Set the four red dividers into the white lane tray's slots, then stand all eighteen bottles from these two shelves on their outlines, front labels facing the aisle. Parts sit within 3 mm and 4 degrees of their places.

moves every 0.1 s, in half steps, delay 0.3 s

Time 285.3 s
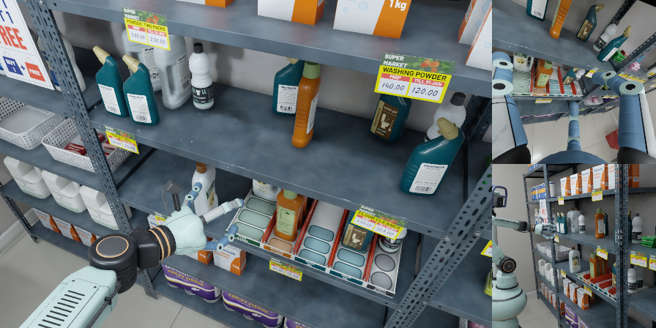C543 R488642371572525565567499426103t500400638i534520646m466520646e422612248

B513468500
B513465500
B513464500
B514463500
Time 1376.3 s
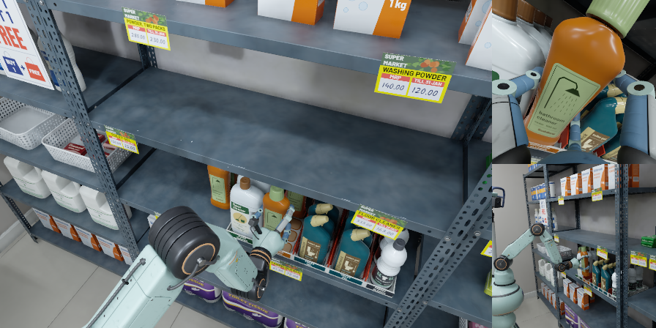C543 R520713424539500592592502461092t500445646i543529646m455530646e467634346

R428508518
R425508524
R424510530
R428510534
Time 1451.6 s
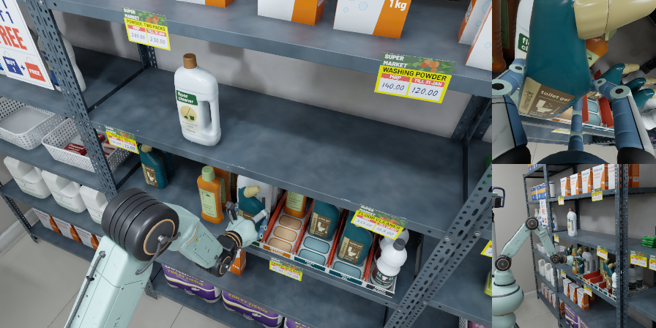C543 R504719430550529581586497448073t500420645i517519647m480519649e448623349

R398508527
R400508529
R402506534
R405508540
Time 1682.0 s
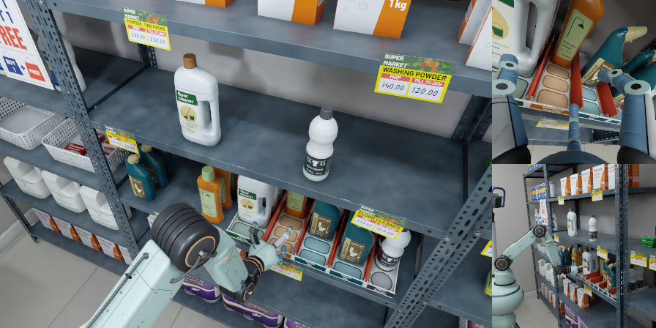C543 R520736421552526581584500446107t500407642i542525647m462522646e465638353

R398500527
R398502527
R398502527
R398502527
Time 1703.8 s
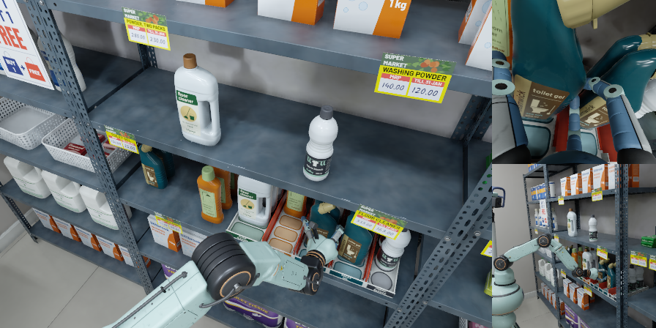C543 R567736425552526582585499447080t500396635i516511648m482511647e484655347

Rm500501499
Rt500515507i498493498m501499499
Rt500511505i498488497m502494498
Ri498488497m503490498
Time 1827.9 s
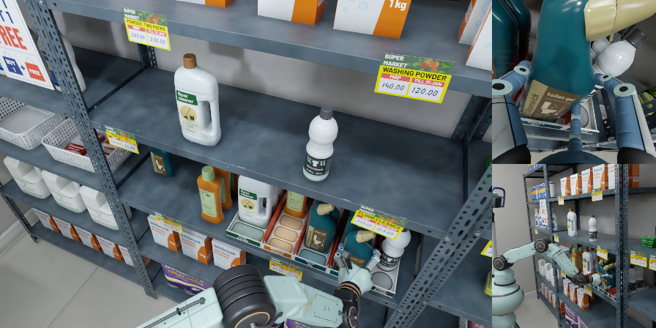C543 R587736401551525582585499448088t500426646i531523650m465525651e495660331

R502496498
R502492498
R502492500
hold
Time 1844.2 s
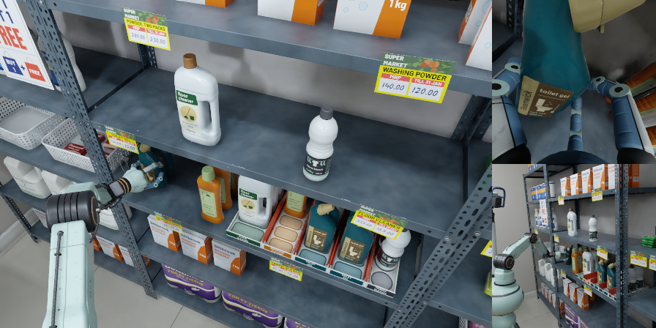C543 R410735499555524580583498444072t500415643i519515647m483515647e393663386

R500504500
R500510500
R500508498
hold
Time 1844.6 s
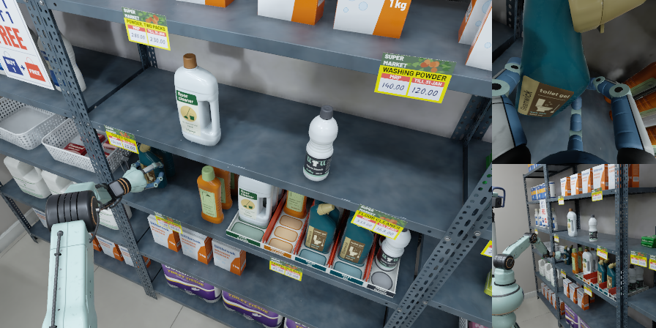C543 R410735499555524580583498444072t500415643i519515647m483515647e393663386

hold
hold
hold
Rt500492498i512507500m488507500
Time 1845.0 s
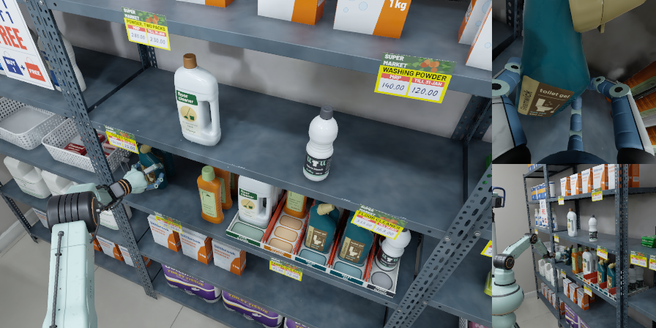C543 R410736499555524580583499444072t500415643i519515647m483515647e393664386

Rt500487495i510505499m489505499
Rt500484491i510504498m490503498
R498502500500500498500t500484490i512506499m488505499
Rt500492496i506502501m493502501
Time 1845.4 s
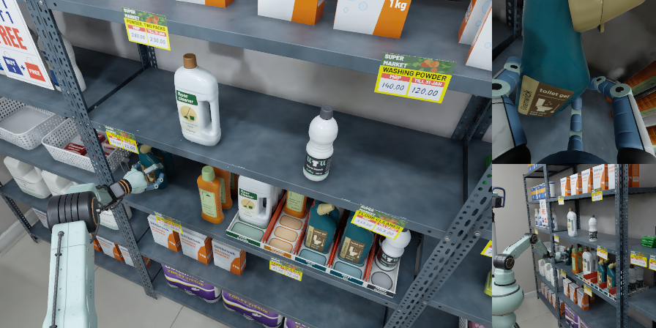C543 R410736499555524580583499444079t500412642i523517646m480517647e393664386

Rt500499501i503500501m496500501
R502500500t500500501
Rt500501501i498498500
Rm500499500
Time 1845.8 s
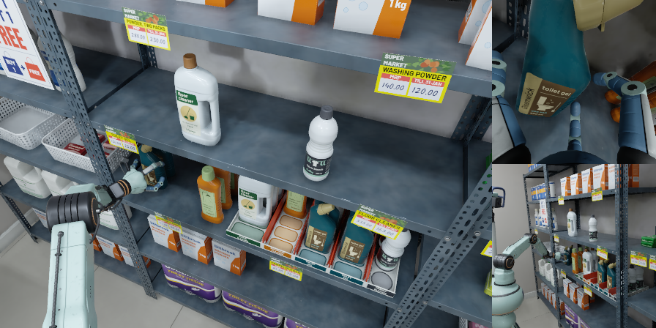C543 R410736499555524580583498444106t500395633i534522646m468521646e393665386

Rt500502501m500499500
hold
hold
R488500479
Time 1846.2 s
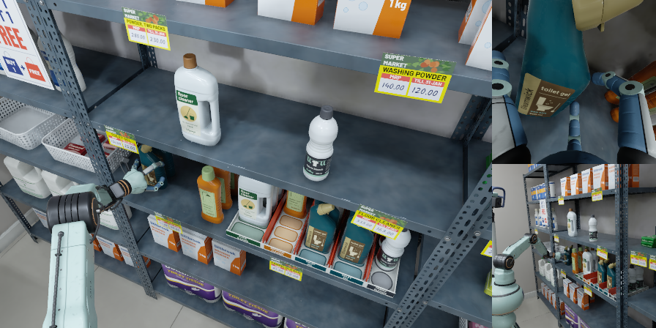C543 R410737499555524580583498444104t500396635i533520646m467520647e393665386

R479500455
R480498445
R490498443500502502500
R519498438
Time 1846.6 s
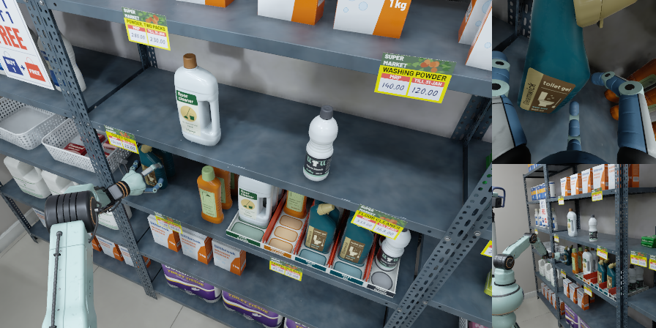C543 R409737497555524580583498444103t500398636i532520646m467519647e393664386

R548500433
R570500433
R584498435
R587500437
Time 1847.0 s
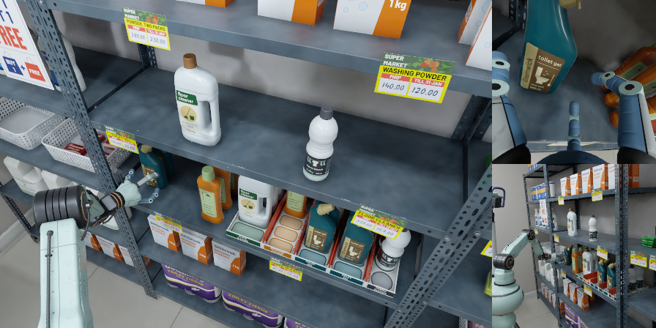C543 R409737482555524580582499443103t500398635i532520646m467519647e392655382

R589500439
R591500440
R589498441
R591498442
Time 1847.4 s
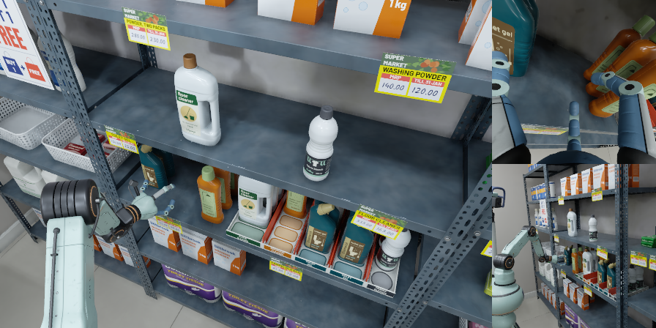C543 R427737468555524580583499444103t500398635i532520646m467519647e401646379

R591500444498502500500
R592498446
R592500448500502500500
R592500448
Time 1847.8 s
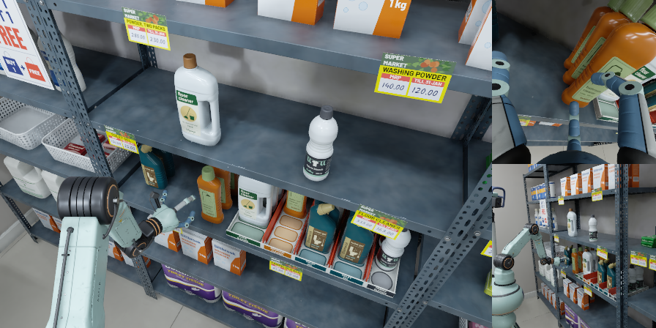C543 R447737454555525580582499443103t500398635i532520646m467519647e413640376

R594498448500502500500
R594498448
R594498448
R594498448
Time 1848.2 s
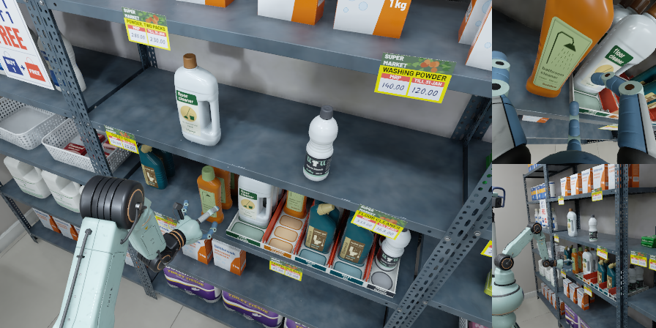C543 R468736442556525579582499443103t500398635i532520646m467519647e428637373

R594500448
R594500448
R594498448500502502500
R594498448
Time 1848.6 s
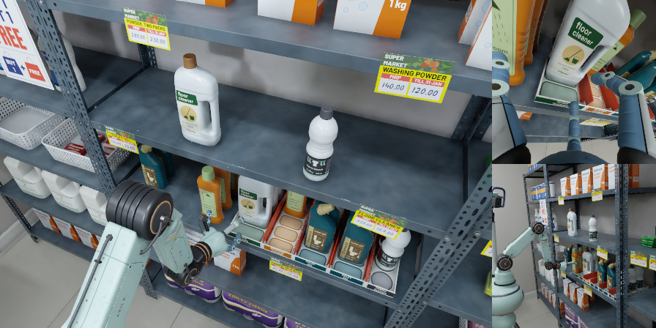C543 R488736430556525579582499442103t500398635i532520646m467519647e443636366

R594498448
R594500448
R594498448
R594498450
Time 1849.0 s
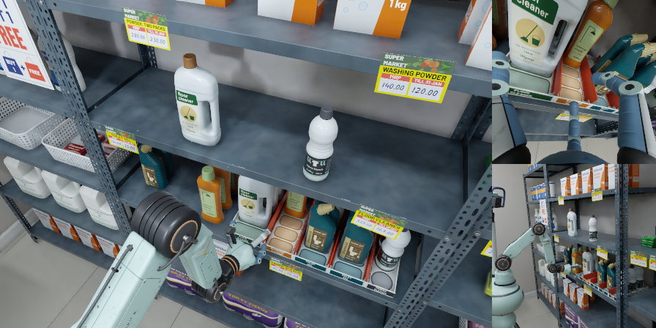C543 R509736419556526578581499442103t500398635i532520646m467519647e458635357

R596500454
R597500460
R592498472
R572498488
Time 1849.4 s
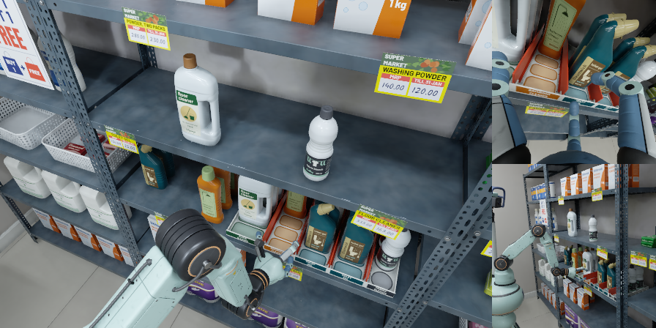C543 R530735407556526578581499442103t500398635i532520646m467519647e470637347

R550498501500502502500
R524500505
R506500501
hold
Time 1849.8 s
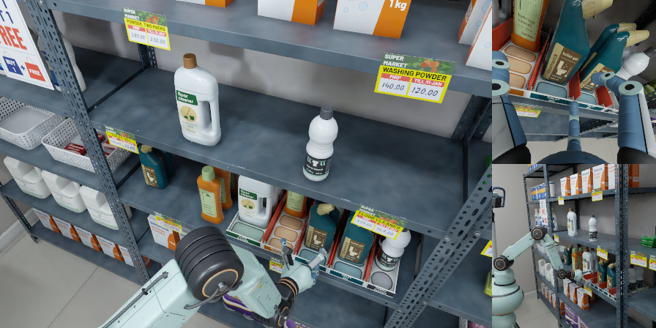C543 R548735402556526578581499442103t500398635i532520646m467519647e479640340

hold
hold
hold
R500502502
hold
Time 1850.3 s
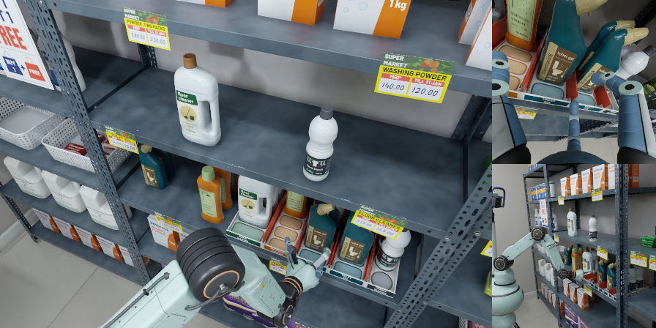C543 R550735403557527578581500441103t500398635i532520646m467519647e480641339

hold
hold
Rt500504503i503501500m497502500
hold
Rm497501500
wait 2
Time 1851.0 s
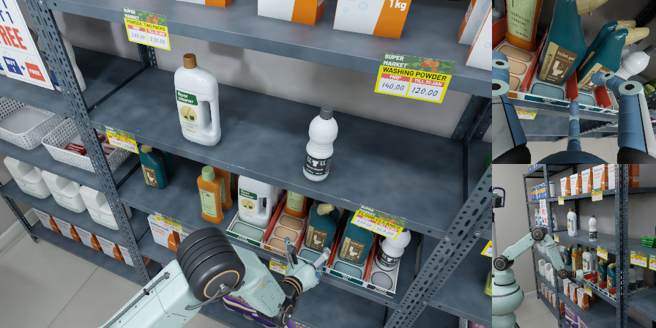C543 R550735403557527578581500441103t500398636i533520646m467519647e480641340

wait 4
R510500517500498500500
R520500534
R524500541500498500500
R524498539
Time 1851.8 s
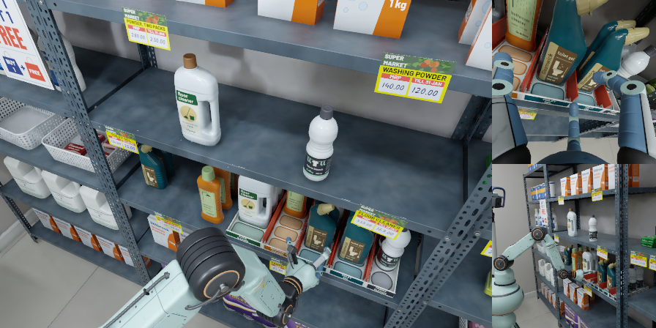C543 R550735403557527578581500441104t500402638i535521646m464520646e480641339

R521500530
R519500528
R519500526
R517502526
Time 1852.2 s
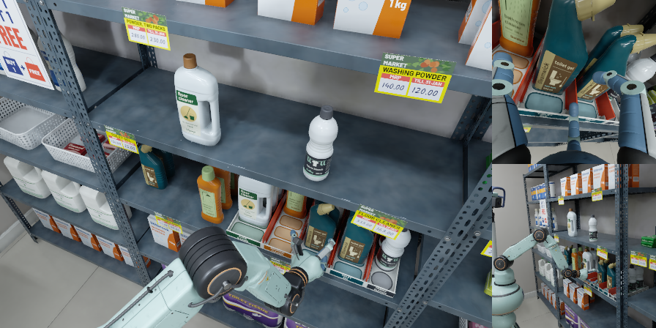C543 R555735411556526579582500442104t500402638i535521646m464520646e480645342

R517500524
R517500524
R517500524
R515502524
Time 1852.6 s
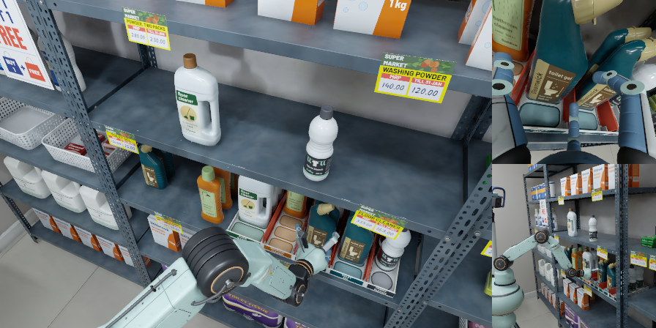C543 R560735417556526579582500442104t500402638i535521646m464520646e481648345

R514502520
R510506515
R505504509
R502500502
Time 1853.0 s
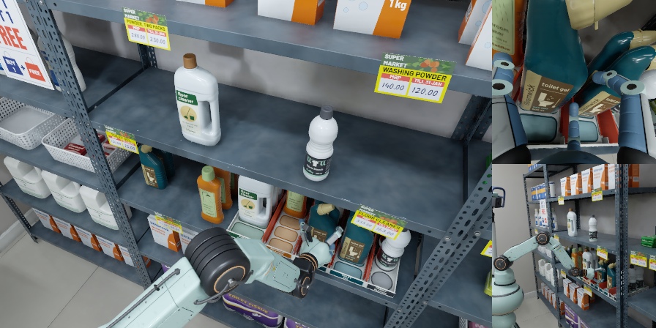C543 R563735422556526579582500442104t500402638i535521646m464520646e482651347

hold
hold
hold
hold
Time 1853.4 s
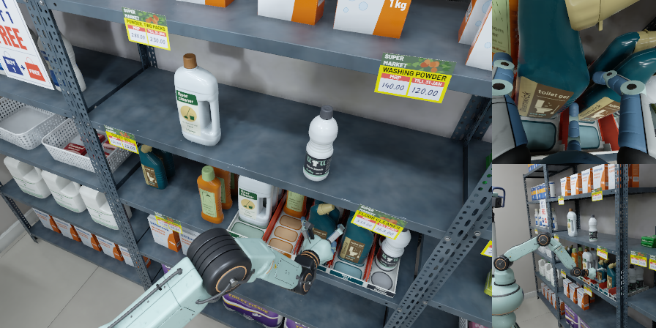C543 R565736424556527579582500442104t500402638i535521646m464520646e482653348

Ri489494501m511494501
hold
Ri489493501m512493501
Ri490494499m512493499
Rm513492498
Ri493496499m514491496
Rm514489495
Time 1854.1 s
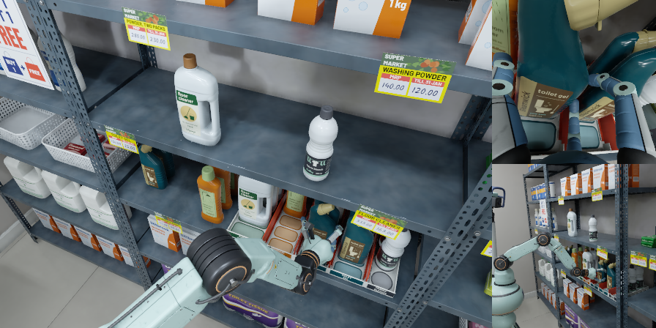C543 R565736424556526579581500442090t500402638i526515647m473516648e482653348

Rt500497498i498499500m512488494
Rt500496498m508489494
Rt500499500i501500500m502491496
Rt500504503m495495498
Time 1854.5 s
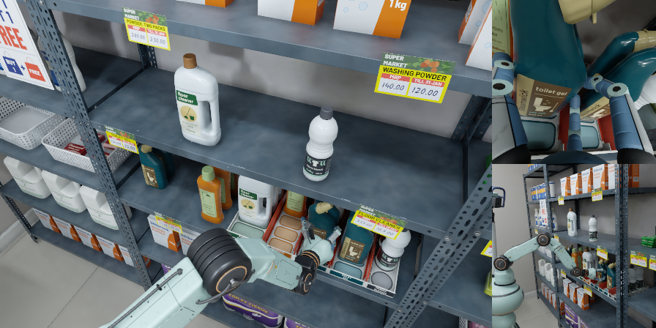C543 R565736424556527578581500442076t500401638i518511647m485511647e482653348

Rt500506504m488499500
Rt500506504m489501498
R500500502500498500500t500503502m489501498
Rt500499500m490502497
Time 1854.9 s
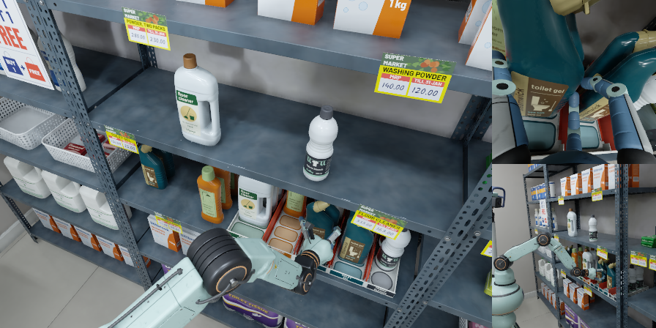C543 R565736424556526578581499442076t500396635i518510646m487507645e482653348

R500502500t500496497m492502498
Rt500495496m499502500
Rt500498498m505501502
Rt500503502m507499502
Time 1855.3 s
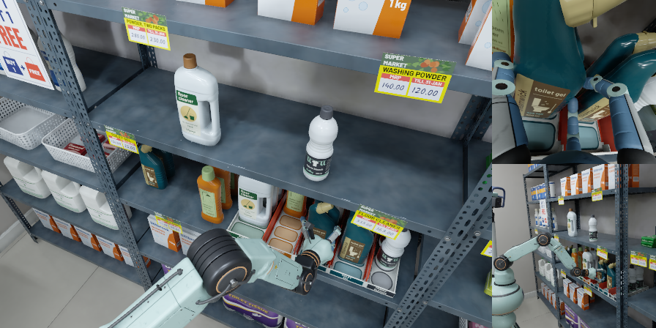C543 R565736424555526579582499443081t500400638i518511647m477511643e483653348

Rt500505503i500499500m506498501
Rt500504503i500498501
Rm503499500
Rt500499500i499498500m504499500
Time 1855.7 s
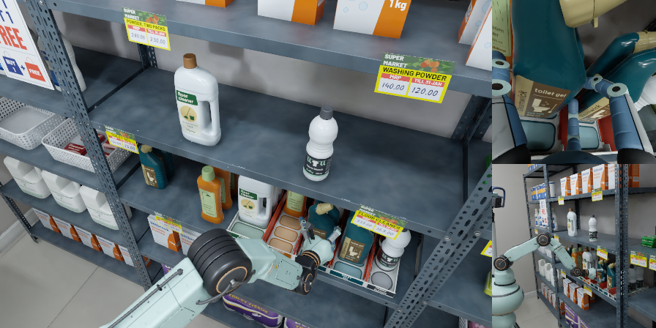C543 R565736424555526579582499443085t500397635i518511647m476513644e483653347

Ri498498499m505498500
Ri498499498m505498500
Rt500510506i497499497
Rt500514507m501498499
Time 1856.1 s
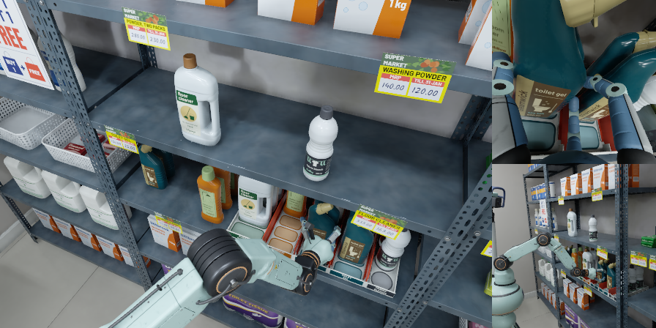C543 R565736424555526579582499443081t500399637i519510648m480512644e483653347

Rm498498499
Rt500513505i499498499m495497498
Rt500517505i500496499m494495497
Rt500522506i501493500m493493497
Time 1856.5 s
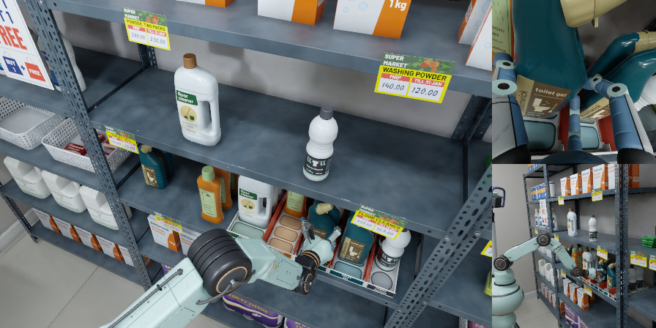C543 R565736424555526579582499443076t500403640i517511646m483512645e483653347

Rt500529507i502490500m494491498
hold
hold
Rt500514506i498491497m508492501
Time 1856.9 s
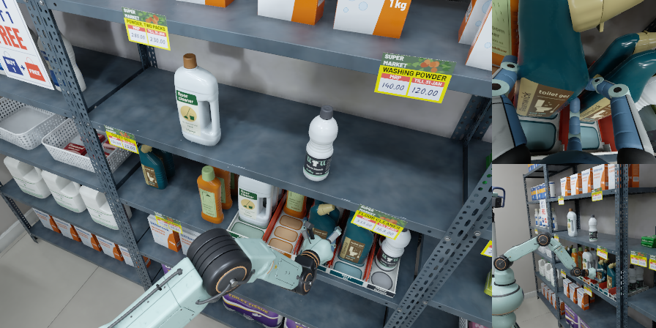C543 R565736424555526579582500443075t500411641i518514646m478514643e482653348

Rt500513508i498486495m506491502
Ri498482494m505490502
Rt500515508i496480493m506486499
Rt500524509i493478492m508482496
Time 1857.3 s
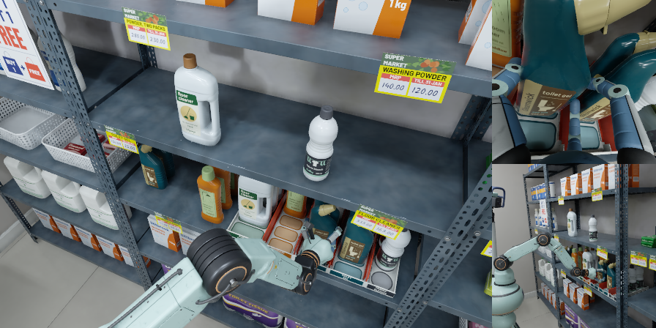C543 R565736424555527579582500443075t500416643i519516648m476516644e483653347

Rt500533508i490477491m507479492
Rt500532508i489477490m503481493
Rt500530507m500482494
Rt500531506m499483495
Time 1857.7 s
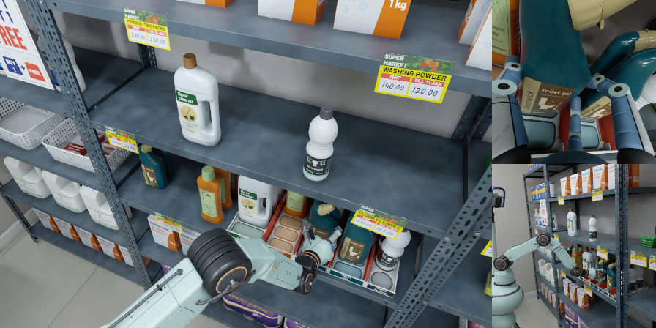C543 R565736424555527579582500443077t500411644i521514648m480515647e483653347

Rt500533505i489476490m499483494
hold
hold
hold
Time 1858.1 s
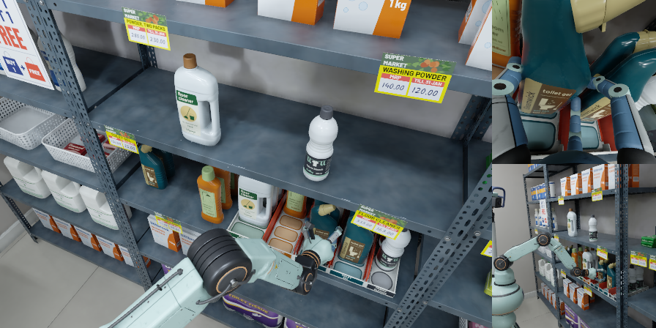C543 R565736424555527579582499443075t500415644i520515648m479516647e483653347

hold
hold
R502494500
R502488500
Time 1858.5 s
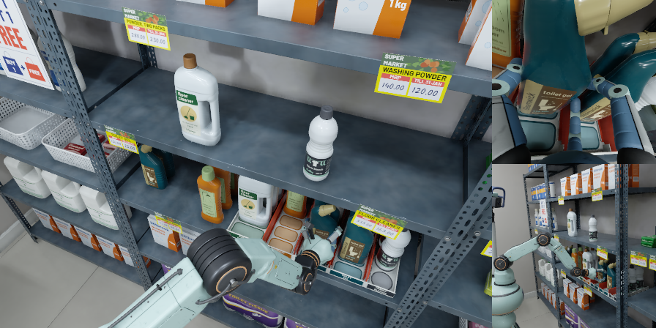C543 R565736424555526579582499443074t500418643i519516648m477516645e482653348

R500488500
hold
hold
hold
